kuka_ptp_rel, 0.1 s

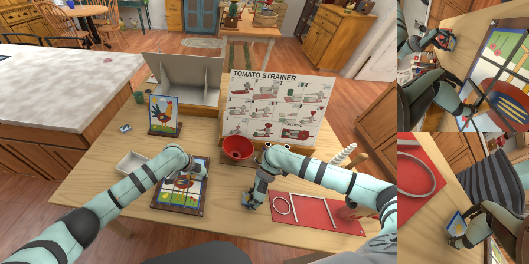R joints 17 62 -41 102 127 -94 -102, 288 -277 14, 15 25 -96, -85 52 0, 31, tips 13 9 104, 13 69 105, 5 37 56. L joints 46 8 -53 74 73 -70 -46, 433 -106 30, 38 -4 -92, 38 92 11, 31, tips 13 -9 105, 13 -69 105, 5 -38 52. Torso joints 314. Base. Camera 103 -21 644, 67 -17 -72, -23 -97 1

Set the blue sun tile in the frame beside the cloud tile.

R: GRIP(16.4)
L: GRIP(32.7)
L: SET_thumb({thumb_x 0.1, thumb_y 1.8, thumb_z -0.1})
L: SET_index({index_x 0.0, index_y -1.6, index_z -0.1})
